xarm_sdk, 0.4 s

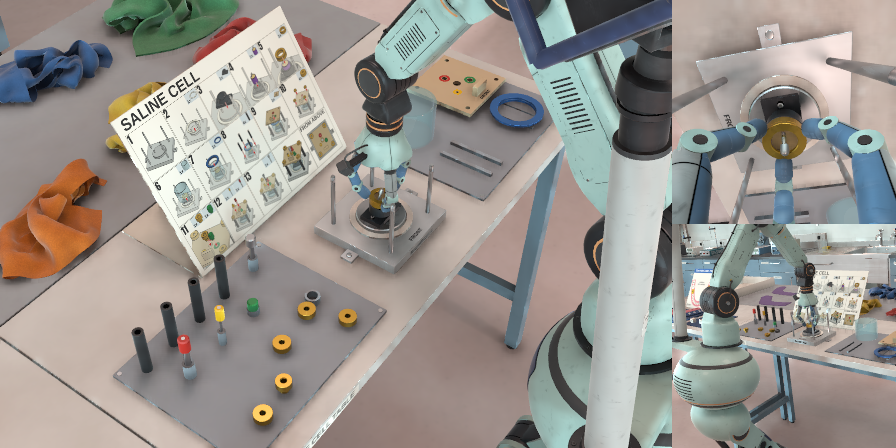R 423 -67 72, 0 0 -100, 78 -63 0, 38, tips 0 -26 146, 23 14 146, -24 13 147. Base. Camera -181 870 1100, 43 -57 -70, -80 -60 -1
arm.set_servo_cartesian([423.3, -66.9, 71.6, 179.9, 0.1, 50.9])
arm.set_gripper_position(225)
arm.move_thumb(0.0, -26.3, 146.3)
arm.move_index(23.3, 13.6, 146.2)
arm.move_middle(-23.5, 13.5, 146.6)
base.move(0.0, 0.0, 0.0)

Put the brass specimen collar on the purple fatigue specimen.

arm.set_servo_cartesian([423.0, -67.2, 101.7, 179.9, 0.1, 50.9])
arm.set_gripper_position(512)
arm.move_thumb(0.0, -55.8, 146.2)
arm.move_index(49.1, 28.3, 146.2)
arm.move_middle(-48.7, 28.2, 146.6)
base.move(-0.1, 0.1, 0.0)
